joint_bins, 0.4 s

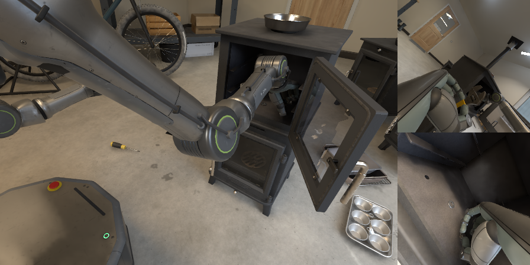R joints 34 21 69 8 -57 -16, 813 -437 510, 15 -38 -91, 97 23 7, 0, tips 14 42 129, 29 65 130, 7 53 89, -11 48 81, -25 48 72. L joints 6 -6 91 87 -51 -5, 581 -13 599, 0 -100 0, -98 0 -18, 4, tips 20 -39 129, 22 -68 130, 8 -53 74, -12 -52 66, -26 -50 60. Torso joints 461. Camera 55 -580 921, 66 46 -59, 59 -81 3

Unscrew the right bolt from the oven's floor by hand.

128 128 128 128 128 128 7 127 120 129 130 135 129 128 128 128 128 128 128 128 128 128 128 128 128 128 128 128 0 128 128 128 128 128 128 128 128 128 128 128 128 128 128 128 128
